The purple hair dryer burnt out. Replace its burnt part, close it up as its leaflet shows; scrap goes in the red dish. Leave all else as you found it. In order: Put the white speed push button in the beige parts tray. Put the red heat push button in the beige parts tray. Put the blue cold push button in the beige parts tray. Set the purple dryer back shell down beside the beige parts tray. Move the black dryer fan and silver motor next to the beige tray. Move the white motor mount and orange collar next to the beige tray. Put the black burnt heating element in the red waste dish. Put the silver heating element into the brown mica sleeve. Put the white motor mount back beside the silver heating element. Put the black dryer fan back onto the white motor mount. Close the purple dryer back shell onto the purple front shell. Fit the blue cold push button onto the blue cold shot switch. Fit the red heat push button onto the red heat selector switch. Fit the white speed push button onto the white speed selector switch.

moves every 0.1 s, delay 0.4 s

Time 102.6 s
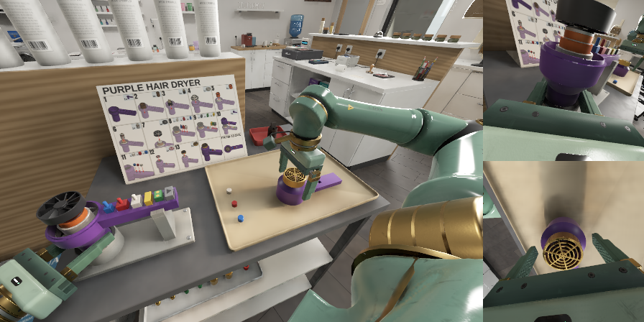C538 R540589336500600500464501593106e610543317 L431584297541508591591500459053e405592176 E458539

R500500500500500500467
hold
hold
hold
hold
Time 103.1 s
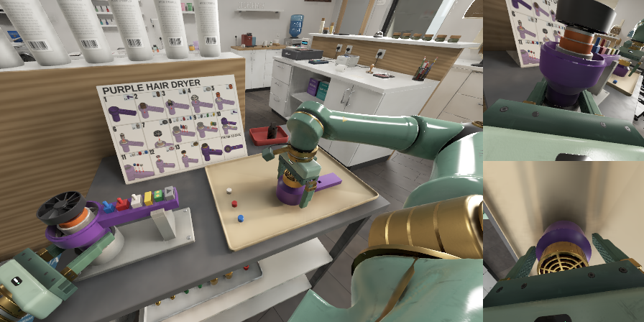C538 R540595336500600500464500593106e611544316 L431584297541508591591500459053e405592176 E458539

hold
R501487500
R501475500
R500474499
R499478500
R500486500
hold
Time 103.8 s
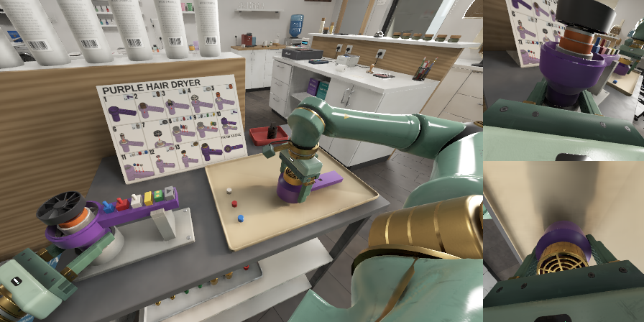C539 R541592336500600500464500593084e611544316 L431584297541508591591500459053e405592176 E458539

hold
hold
hold
R489492496
R478484492
R468477488
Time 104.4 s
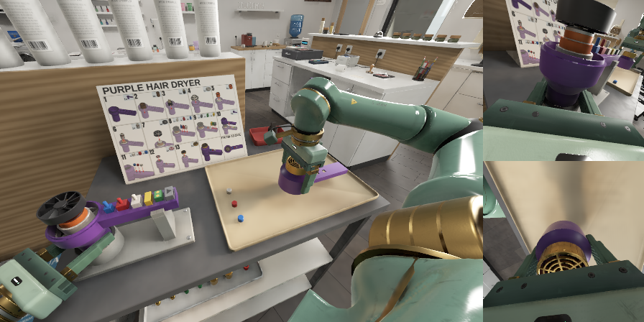C538 R541584336500600500464500593084e610542317 L431584297541508591591500459053e405592176 E458539

R461473486e467467524
R458472485e462462522
R458472484
R457472484
R456472484
